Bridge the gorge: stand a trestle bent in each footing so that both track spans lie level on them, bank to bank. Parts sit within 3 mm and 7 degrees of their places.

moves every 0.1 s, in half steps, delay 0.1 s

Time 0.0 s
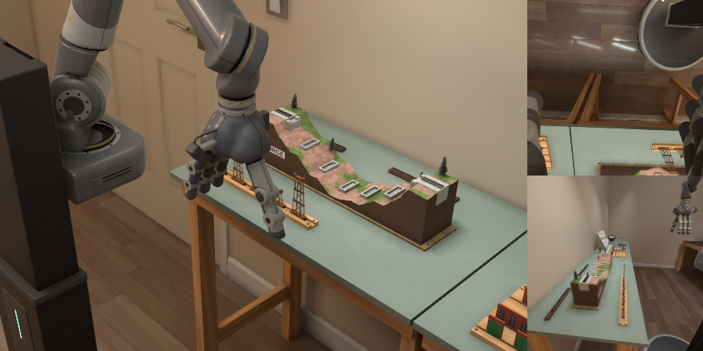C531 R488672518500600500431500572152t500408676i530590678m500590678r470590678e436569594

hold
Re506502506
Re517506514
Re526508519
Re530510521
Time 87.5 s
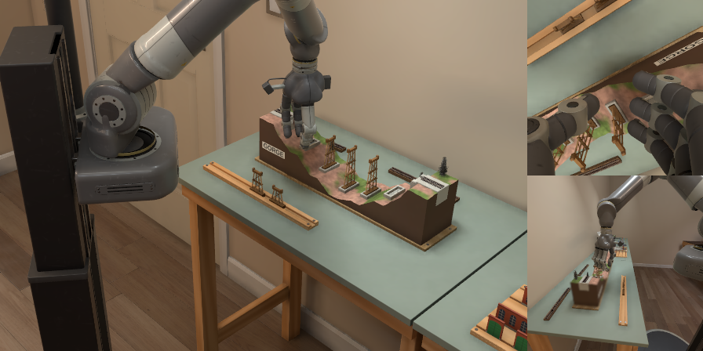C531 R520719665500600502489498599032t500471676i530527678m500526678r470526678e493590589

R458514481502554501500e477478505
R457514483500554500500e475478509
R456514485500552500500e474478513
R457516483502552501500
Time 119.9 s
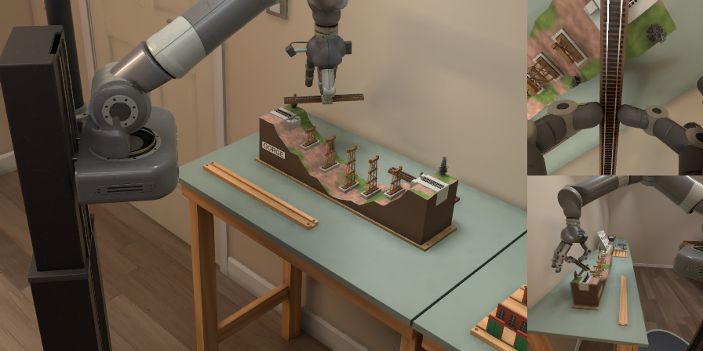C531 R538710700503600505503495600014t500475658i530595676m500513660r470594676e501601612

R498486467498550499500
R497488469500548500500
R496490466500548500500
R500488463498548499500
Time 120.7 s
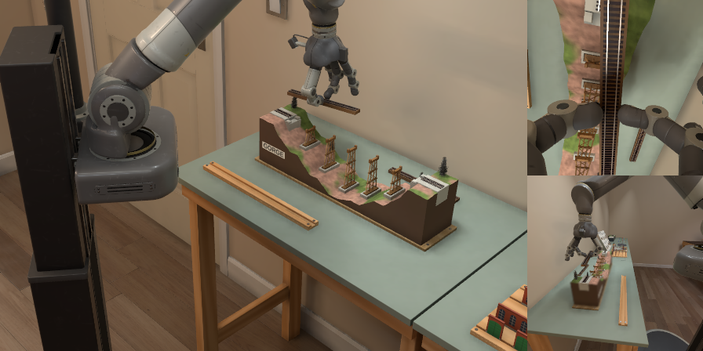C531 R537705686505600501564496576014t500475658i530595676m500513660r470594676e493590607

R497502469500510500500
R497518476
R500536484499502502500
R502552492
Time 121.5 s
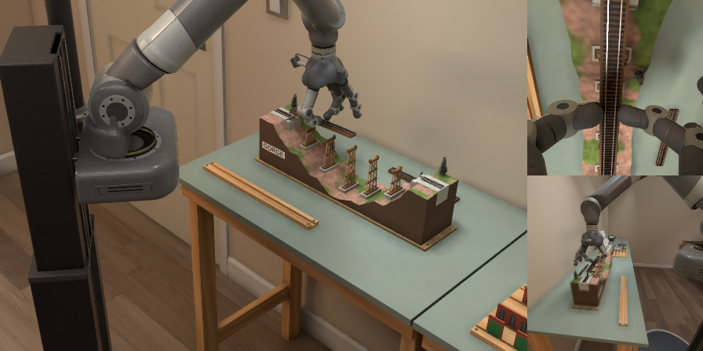C531 R537717678505600500572497569014t500475658i530595676m500513660r470594676e496593606

hold
hold
hold
R502506501
R503510504
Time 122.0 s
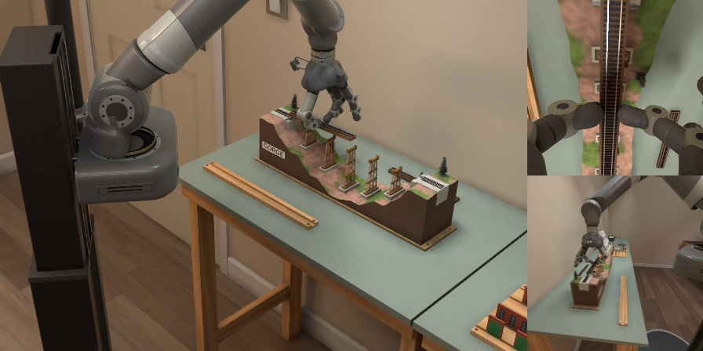C531 R537718678505600500572496569014t500475658i530595676m500513660r470594676e496593606

R503512504
R501510503
R500510500
R498508499
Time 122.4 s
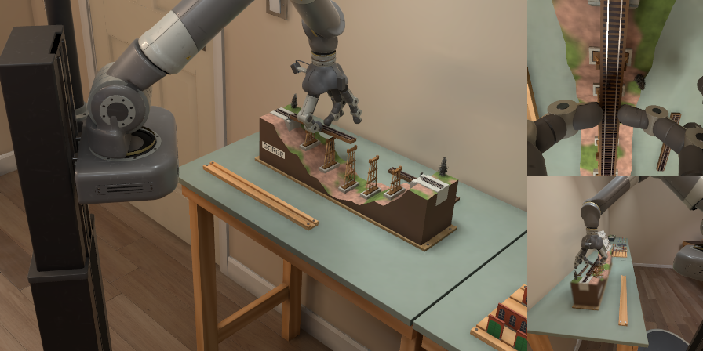C531 R537720679505600500572497569014t500475658i530595676m500513660r470594676e497594607

R496506503
R495502504
R498504504502500501500
R500506500504500502500
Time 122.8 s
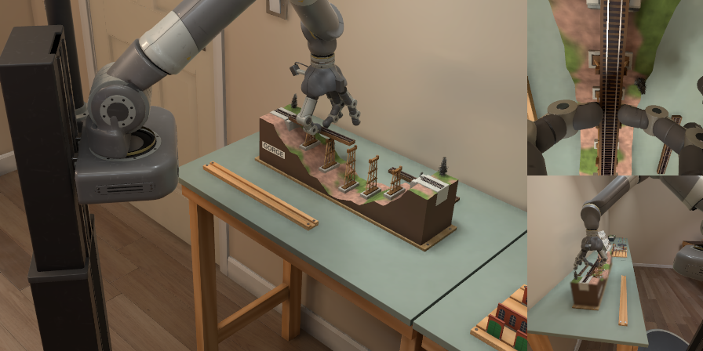C531 R536722679505600500572496569014t500475658i530595676m500513660r470594676e498595607

R501506498505500503500
R501506498504500505500
hold
R500502500
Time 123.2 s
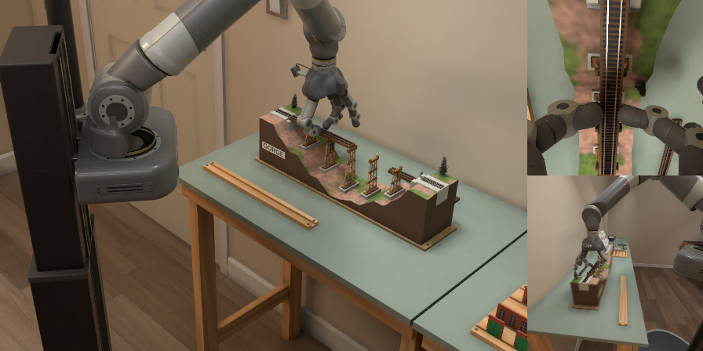C531 R536723679502600503572496569014t500475658i530595676m500513660r470594676e499596605

R500502500
hold
hold
Rt500503499m500496498
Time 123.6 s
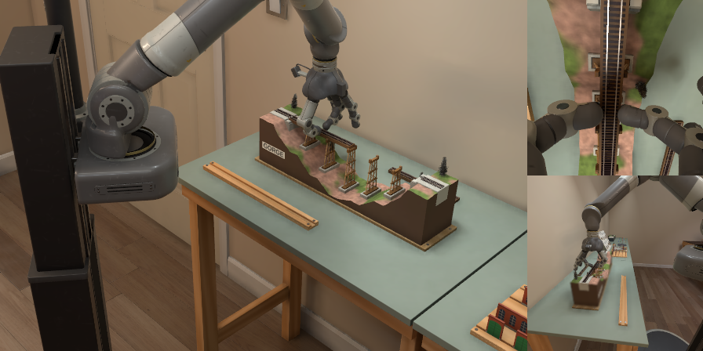C531 R536723679502600503572496569014t500475658i530595676m500513660r470594676e499596605

Rt500500501m500499500
Rt500498500m500502500
Rt500497500m500503500
Rt500495500m500505500
Rt500492500i500509496m500512500r500509496
Rt500494500i500518490m500512500r500517491
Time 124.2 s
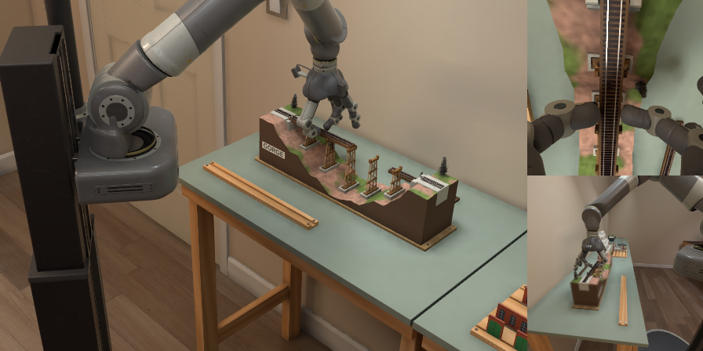C531 R537724679502600503572496569024t500471658i530596676m500518660r470596676e499596605

Rt500498500i500519489r500517490
Rt500501500i500516489r500516489
Ri500514490r500514489
Ri500510492r500512491
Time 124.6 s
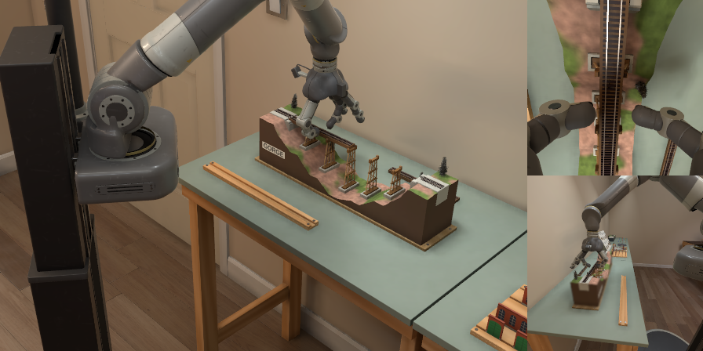C531 R537723679502600503572496569035t500469658i530617663m500527660r470616664e499596605

Rt500501500i500507494r500508494
Rr500504497
Rr500501499
hold
hold
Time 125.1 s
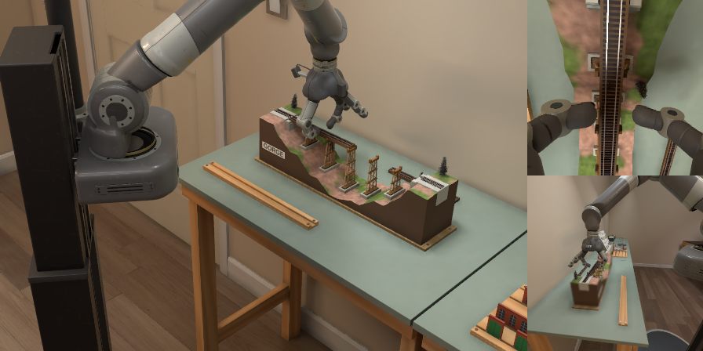C531 R537723679502600503572496569034t500470658i530624657m500527660r470624658e499596605

R503478499t500497500m500503500r500502498e496494491
R508460498e490488485
R529464493500496500500e500498488
R551480490499490502500
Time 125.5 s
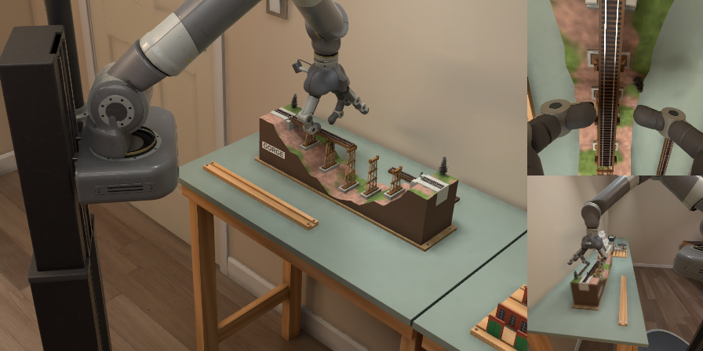C531 R538718679503600503572496570038t500468658i530624657m500530660r470623659e498595603

R564496487496478503500
R567508487495466504500
R563510489494458503500
R563512489494454503500
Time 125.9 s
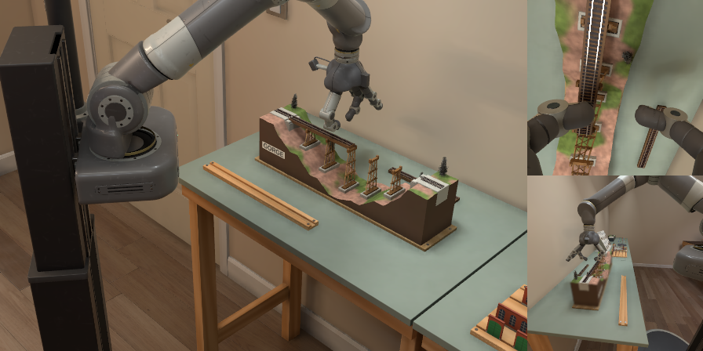C531 R552717676500600500556500583040t500467658i530624657m500530660r470623659e505603603

R563516489494452503500
R564518487493450501500
R561516488491450500500
R560516487491450500500
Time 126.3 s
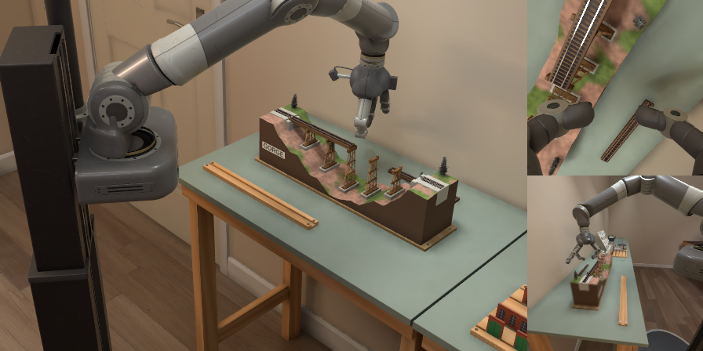C531 R566721673498600495521506598040t500467658i530624657m500530660r470623659e511613608

R560518490492450498500
R561518488492450498500e518544517
R561518488492450498500
R561518488493450496500
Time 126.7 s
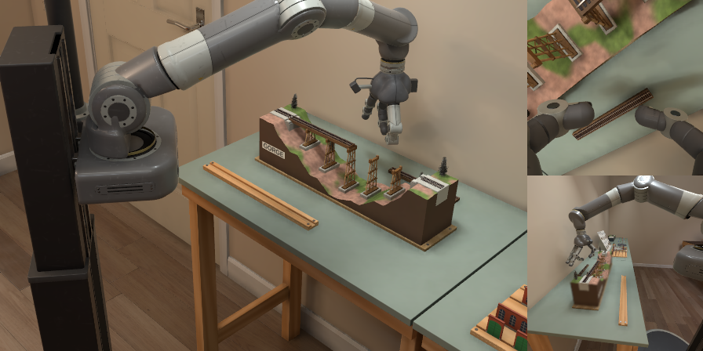C531 R578724671501599489488511599040t500467658i530624657m500530660r470623659e514620611

R561518488491450495500
R559518489491450495500
R560520487494450494500
R560522487494450494500
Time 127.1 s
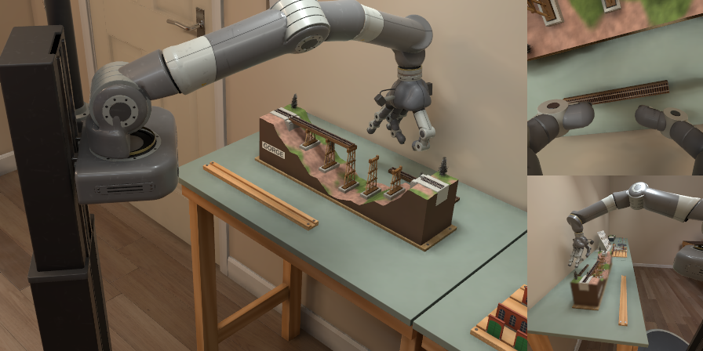C531 R592728668508598484451517586040t500467658i530624657m500530660r470623659e516629616

R558524486495456493500
R556528490497462494500
R554532489498472495500
R550538489497484496500
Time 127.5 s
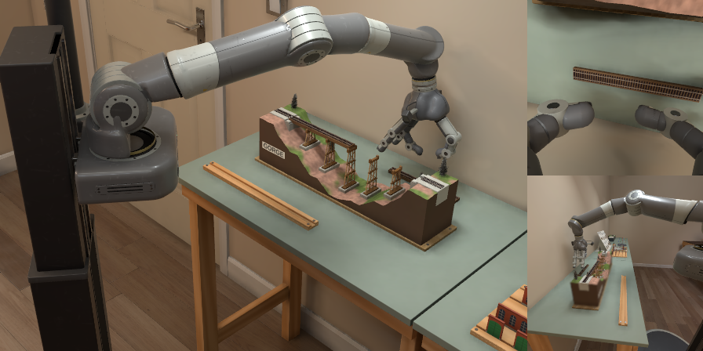C531 R606735665517597485424522561040t500467658i530624657m500530660r470623659e519641618

R536550492499492497500
R517558498
R507550499
R502534501
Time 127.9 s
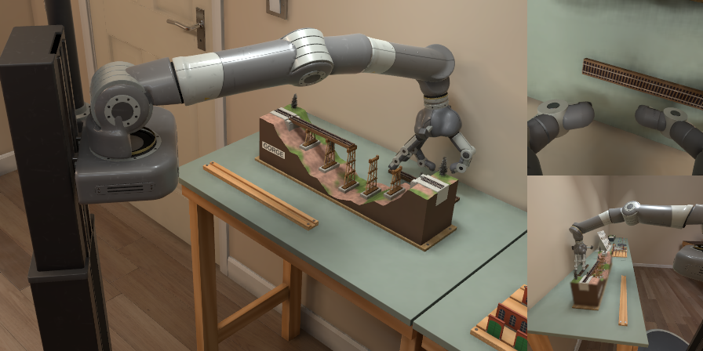C531 R613746663519597486421523557040t500467658i530624657m500530660r470623659e520653622

R499518502
hold
hold
hold
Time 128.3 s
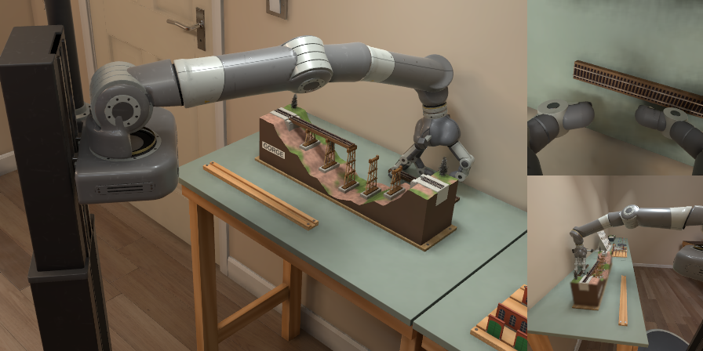C531 R613750664519597486422524557040t500467658i530624657m500530660r470623659e520654622

R494498494
R488498489
R482498483e508474465
R478500479
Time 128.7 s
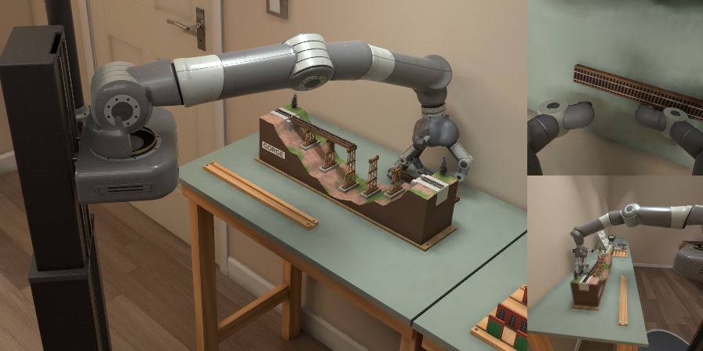C531 R611749662519597486422524557040t500467658i530624657m500530660r470623659e521650618

R476500478
R477500476
R482500479
R486498483
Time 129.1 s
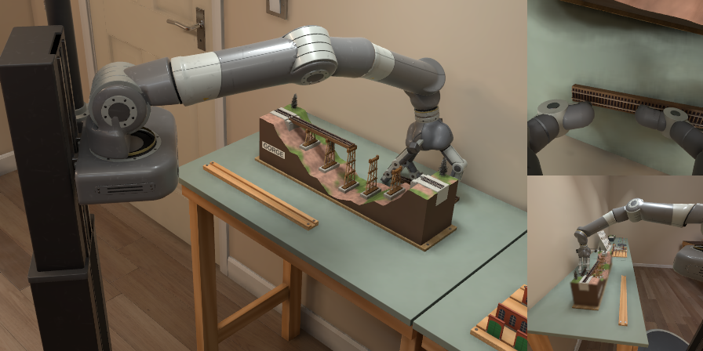C531 R607749657520597486422524557040t500467658i530624657m500530660r470623659e521644612

hold
hold
hold
R499484502t500497500m500503500
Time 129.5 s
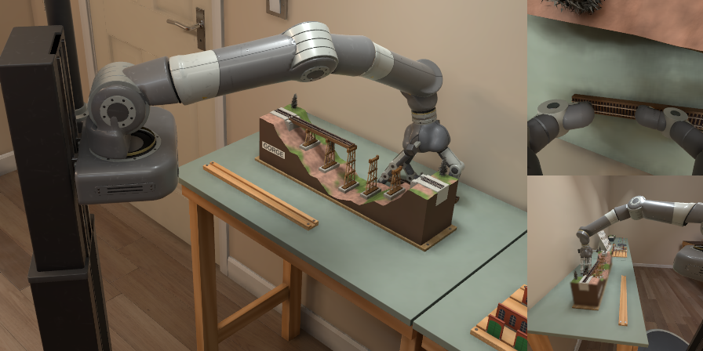C531 R605749655519597486422524557040t500467658i530624657m500530660r470623659e521641609

R497468501500502500500
R492468507501510503500
R488480514505522507500t500499500
R488488518509536509500
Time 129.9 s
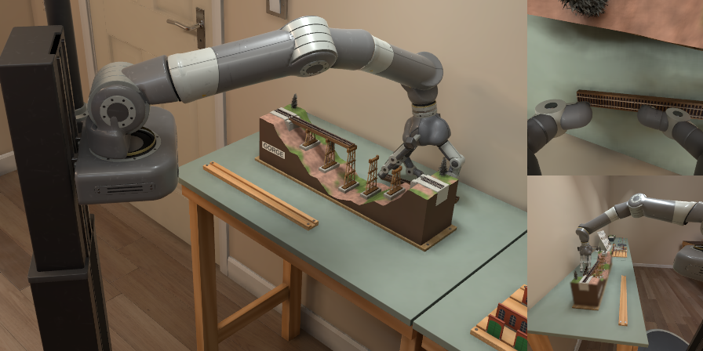C531 R604744656517598486425522562045t500465658i530624657m500533660r470623659e520639610

R486492517512546511500
R483494518515550510500
R483496518515552510500
R482498515516552509500
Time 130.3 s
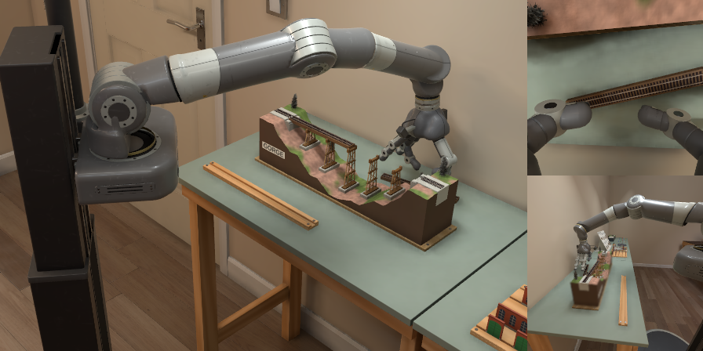C531 R601742660507599491446512583045t500465658i530624657m500533660r470623659e520641612

R481500517517552507500e505502475
R482500515516548504500
R484504516514542503500
R485514515511526501500
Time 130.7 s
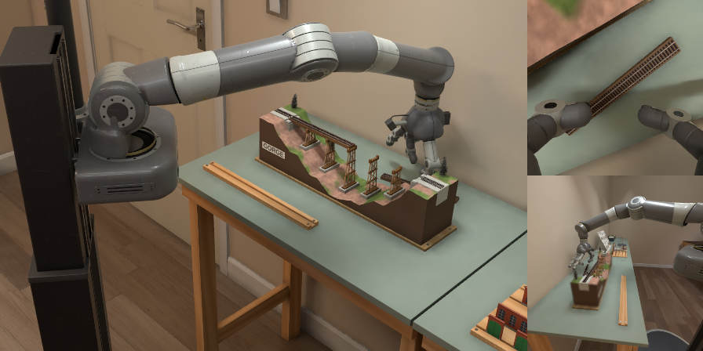C531 R596742665500600503487497599045t500465658i530624657m500533660r470623659e521641607

R489522512504510500500
R494530506502504501500
R497532501
R499522497
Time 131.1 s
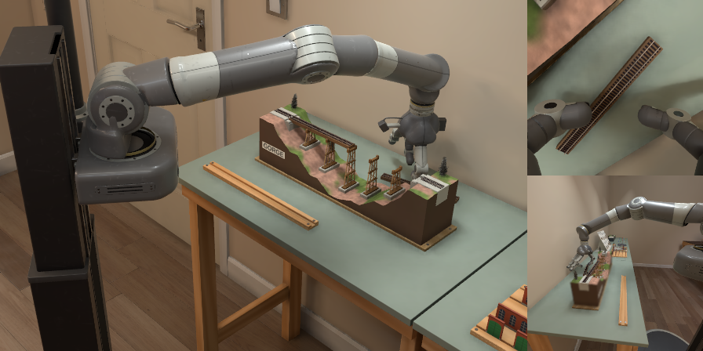C531 R594747667499600506496494600045t500465658i530624657m500533660r470623659e522642606

hold
R500498500
hold
R502502501
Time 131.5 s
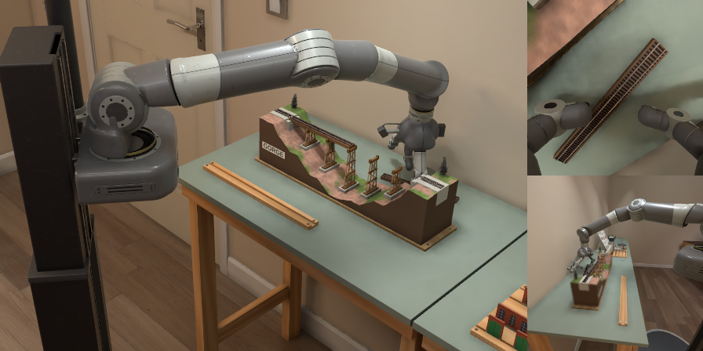C531 R594749667499600506496494600045t500465658i530624657m500533660r470623659e522644606

R503518499
R504534500
R504534502
R501524503
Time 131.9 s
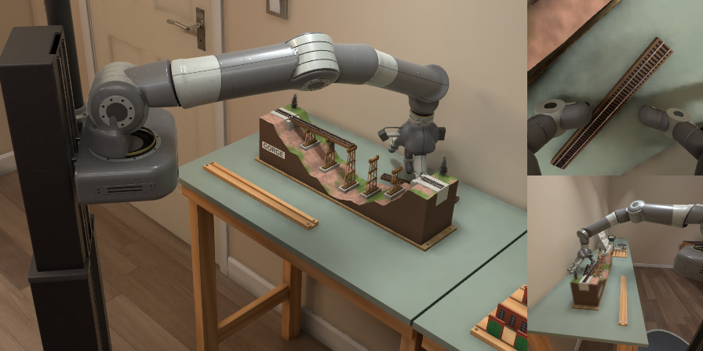C531 R595754667499600506496494600045t500465658i530624657m500533660r470623659e522648608

R500510500
R498504499
hold
hold
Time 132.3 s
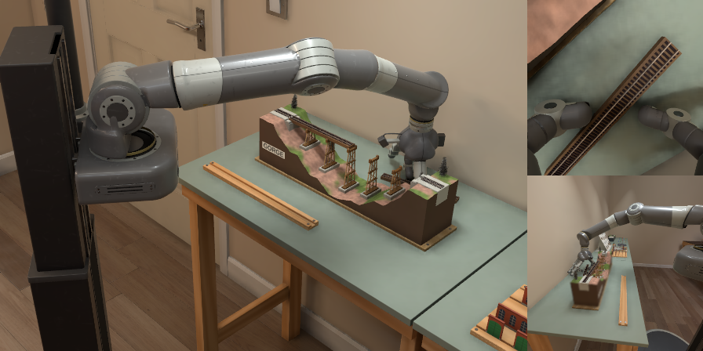C531 R595757667499600506496494600045t500465658i530624657m500533660r470623659e522649608

R500498500t500502500m500495499r500502498
Rt500503500
Rt500505500m500495500
Rt500506500m500495500
Rm500495500
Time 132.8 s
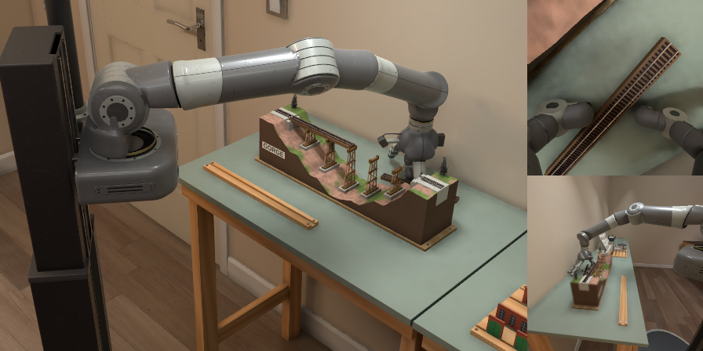C531 R595756667499600506496494600037t500468658i530624657m500528660r470622660e522649608

Rt500504500m500495500
Rt500503500m500495500
Rt500503500m500495500
Rt500499499m500498499
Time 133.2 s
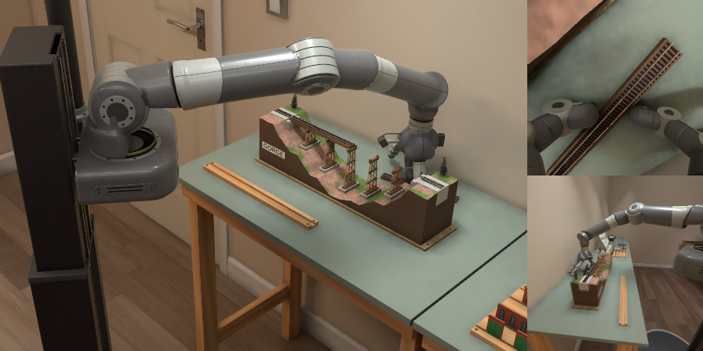C531 R595756667499600506496494600029t500471658i530624657m500524660r470622660e522649608

Rt500501498i500496504m500495497r500500499
Rt500502498i500493506m500495497r500496503
Rt500505498i500493506m500493497r500493506
Ri500492506r500493505
